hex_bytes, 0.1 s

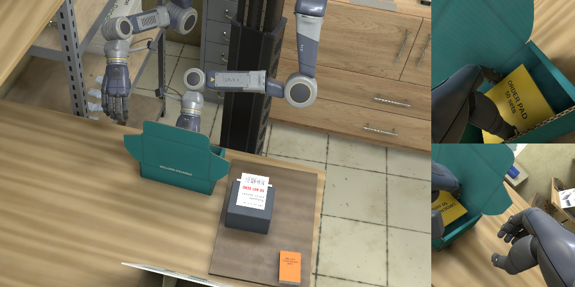R -193 1179 1178, 4 98 -19, 3 -19 -98, 28, tips 15 25 124, 21 69 125, 4 68 125, -12 69 121, -28 71 109. L -25 1281 1090, 5 97 -23, 27 21 94, 95, tips 15 12 123, 23 -98 126, 6 -98 126, -10 -43 56, -22 -41 51. Base. Camera 2174, 5 74 67, 100 -6 0

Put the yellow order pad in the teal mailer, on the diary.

8027FD7FE800800800B488008008008008008008008008008008008008008008008098028217B67FE8092AE800800800800800800800800800800800800800800800800800800
